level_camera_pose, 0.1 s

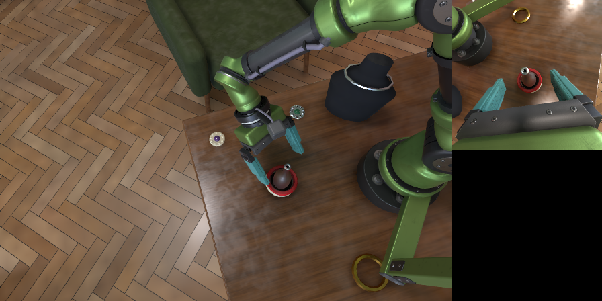R 83 573 201, 42 77 -48, -75 0 -66, 94. Camera 675, -6 93 37, 100 6 0
R521643300542577452425500434094

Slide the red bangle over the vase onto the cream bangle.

R517633305543576452425500434094
